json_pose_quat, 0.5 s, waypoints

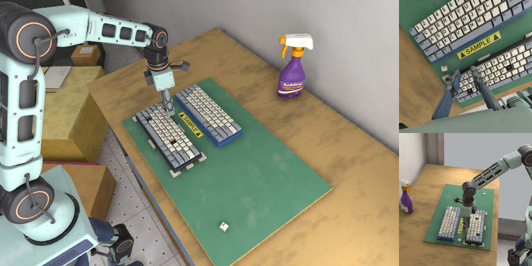R 496 173 1044, 0 0 -100, -23 -97 0, 30. Base. Camera 243 -511 1754, 30 56 -77, 83 -55 -8
{"arm": {"position": [0.496, 0.173, 1.044], "rotation": [0.001, -0.993, 0.115, 0.001], "gripper": 0.030}, "base": [0.000, 0.000, 0.000]}

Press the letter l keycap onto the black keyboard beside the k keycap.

{"arm": {"position": [0.527, 0.237, 1.016], "rotation": [0.005, -0.983, 0.183, -0.002]}}
